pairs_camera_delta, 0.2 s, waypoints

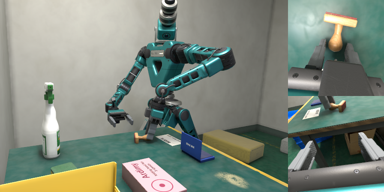R -115 148 1178, 46 36 -81, -88 5 -48, 92. L 24 173 963, -27 95 14, -11 -17 98, 44. Camera 362, 4 -99 -17

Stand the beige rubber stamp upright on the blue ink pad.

R: position x=+0 y=+1 z=-1 rotation rx=+0.0 ry=+0.1 rz=-0.2 | L: position x=-3 y=+11 z=+1 rotation rx=-0.2 ry=-0.9 rz=+0.4
